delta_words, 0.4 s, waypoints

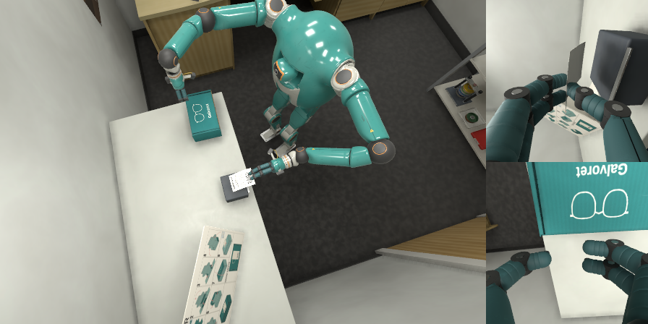R -297 962 637, 0 100 1, 23 1 -97, 33, tips 0 -26 130, 12 24 130, -12 24 131. L 31 990 237, -92 10 -37, 10 99 3, 0, tips 0 7 145, 12 -6 146, -12 -6 147. Base. Camera 1145, -1 96 29, 100 1 0

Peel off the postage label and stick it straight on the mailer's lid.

R right 0 tipaway 0 close 1t500500500i500500500m500500500 L left 35 up 41 away 68 tipaway 1 tipright 1t500491496i500507496m500508496 B500500500
